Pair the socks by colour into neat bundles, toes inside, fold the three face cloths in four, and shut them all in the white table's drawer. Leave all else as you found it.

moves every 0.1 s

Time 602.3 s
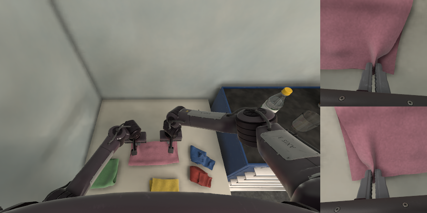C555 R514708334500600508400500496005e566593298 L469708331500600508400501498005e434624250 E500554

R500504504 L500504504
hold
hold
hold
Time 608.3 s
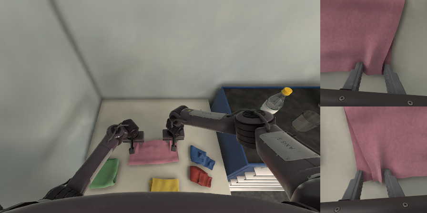C555 R518710336500600506400500496037e566594297 L466710332500600507400500498038e434624251 E500554

R502501499
L499501499
hold
hold
R501486499 L500487499
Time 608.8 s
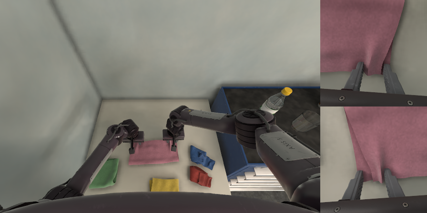C555 R518710336500600506400500496037e566594297 L466710333500600507400500498035e434624252 E500554

R500473498501501499503 L500473500501500500503
R497475498 L498471502
R494484495499500500507 L493476503502501500500
R488490493 L485479508503501500500
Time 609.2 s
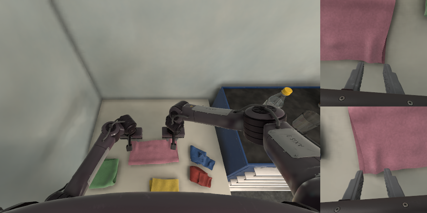C555 R517701335501600507400501497041e571591299 L464699333500600509400500499035e434625247 E500554

R482492492498500500508 L477481512503501500504
R480495489 L472484515503501500500
R479496488499500500500 L471486517503501500500
R479498487499500500500e482501502 L473488518503500500500
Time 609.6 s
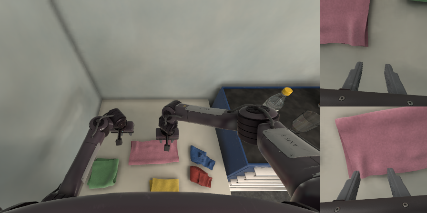C555 R509699330501600504400501497049e566592299 L453692340500599513400500500039e433624248 E500554

R479500487498500500500 L476489517503500500500
R479501487498500500500 L477490518503500501500
R478502485 L477492519503500501500
R477505483499500500500 L477493521504500500500
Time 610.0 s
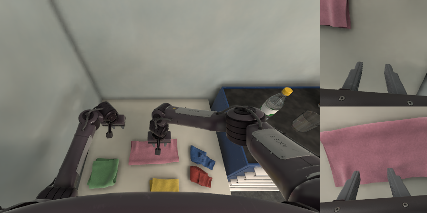C555 R499699325501600502400501497049e558593298 L442688349500598518400500500039e431623253 E500554

R478506484498500500500 L479495520504500500500
R486503489 L488497512
L497498503
hold
